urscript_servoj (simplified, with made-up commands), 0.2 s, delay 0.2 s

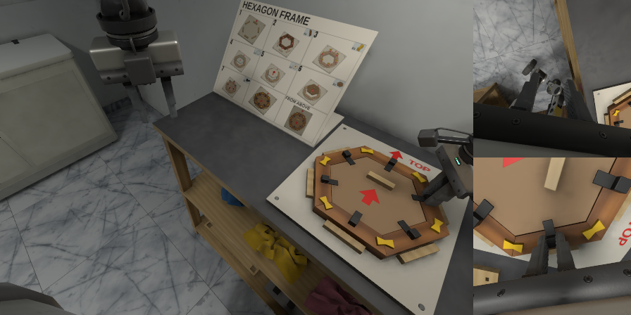R joints 83 60 -94 96 -94 80 126, 454 -314 49, 0 2 -100, 100 1 0, 13. L joints 111 57 -97 114 -75 95 -93, 390 230 211, 0 0 -100, 50 -87 0, 38. Torso joints 414. Base. Camera 117 19 446, 65 16 -75, 25 -97 0
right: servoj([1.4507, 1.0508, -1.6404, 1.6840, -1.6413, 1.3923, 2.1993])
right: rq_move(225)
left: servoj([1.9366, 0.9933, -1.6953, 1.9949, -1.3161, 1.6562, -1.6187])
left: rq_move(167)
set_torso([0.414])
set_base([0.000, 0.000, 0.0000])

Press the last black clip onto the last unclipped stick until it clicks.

right: servoj([1.4466, 1.0567, -1.6406, 1.6910, -1.6487, 1.3795, 2.2019])
right: rq_move(200)
left: servoj([1.9374, 0.9920, -1.6949, 1.9936, -1.3156, 1.6568, -1.6187])
set_base([0.000, 0.000, -0.0003])
